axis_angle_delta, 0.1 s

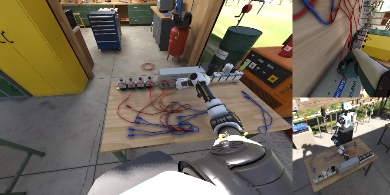R 559 -524 64, 70 -33 -64, 25 95 -20, 0, tips 15 38 124, 16 55 126, 6 44 70, -10 40 62, -21 39 56. Base. Head -22 48. Camera 70 -35 635, 61 -25 -75, -37 -93 0

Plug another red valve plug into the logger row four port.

position: 0.6 -0.1 0.1; thumb: 0.1 1.3 -0.5; index: 0.2 -1.3 -0.5; middle: 0.0 0.0 -0.3; ring: 0.0 0.0 -0.3; little: 0.0 0.0 -0.1
base: 0.0 0.0 0.0
